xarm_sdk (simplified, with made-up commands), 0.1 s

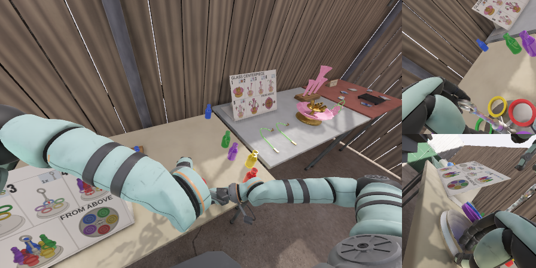R 336 -128 23, 19 41 -89, 36 81 45, 13, tips 13 27 104, 20 52 105, 6 52 105. L 363 -69 193, 15 -3 -99, -98 15 -15, 34, tips 13 -9 105, 13 -75 105, 5 -37 62. Base. Head -18 35. Camera 154 -29 571, 69 -25 -68, -31 -95 5
right.set_servo_cartesian([335.6, -127.6, 23.5, 153.0, 0.5, 155.8])
right.set_gripper_position(133)
right.move_thumb(12.9, 26.8, 104.0)
right.move_index(20.5, 51.6, 104.8)
right.move_middle(5.6, 52.3, 105.3)
left.set_servo_cartesian([362.6, -69.3, 193.2, -171.3, -0.2, -98.9])
left.set_gripper_position(362)
left.move_thumb(12.9, -8.7, 104.7)
left.move_index(12.7, -74.5, 105.1)
left.move_middle(5.2, -36.8, 62.3)
base.move(0.0, 0.0, 0.0)
head.move(-18.1, 34.7)

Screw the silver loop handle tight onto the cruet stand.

right.set_servo_cartesian([335.4, -128.2, 14.7, 154.1, 0.2, 155.7])
right.set_gripper_position(118)
right.move_thumb(12.9, 25.9, 104.2)
right.move_index(19.9, 51.1, 105.1)
right.move_middle(5.4, 47.7, 105.8)
left.set_servo_cartesian([358.2, -54.2, 192.8, -171.3, -0.1, -95.9])
left.set_gripper_position(336)
left.move_thumb(12.9, -8.2, 104.4)
left.move_index(13.6, -69.4, 105.1)
left.move_middle(5.2, -36.7, 62.2)
base.move(0.1, 0.0, 0.0)
